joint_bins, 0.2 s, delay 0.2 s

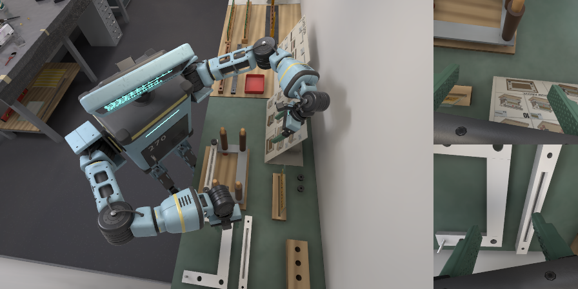R joints 117 18 -107 86 -89 80 -77, 541 -92 169, 17 -12 -98, 59 81 0, 63. L joints 131 48 -113 79 -47 106 -120, 450 316 295, -43 -25 -87, -50 87 -1, 110. Torso joints 487. Base. Camera 703 -197 1084, -42 32 -85, 72 69 -9

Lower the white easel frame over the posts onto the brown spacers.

117 131 130 111 135 125 127 146 127 127 128 126 129 129 127 254 128 128 128 128
